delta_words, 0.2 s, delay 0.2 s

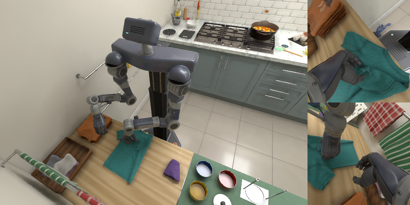R -403 946 592, 3 100 -8, 32 -8 -94, 30, tips 15 24 124, 21 69 125, 4 69 126, -12 70 122, -28 72 109. L -215 1079 573, 40 89 -20, 81 -45 -39, 31, tips 15 -24 124, 21 -70 125, 4 -70 125, -12 -70 122, -28 -72 109. Base. Camera 1899, -4 75 66, 100 6 0

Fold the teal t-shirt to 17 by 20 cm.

R right 0 open 1t500500500i500500500m500500500r500500500l500500500 L left 11 up 5 away 5 tipaway 2 tipleft 4 open 1t500500500i500500500m500500500r500500500l500500500 B500500500
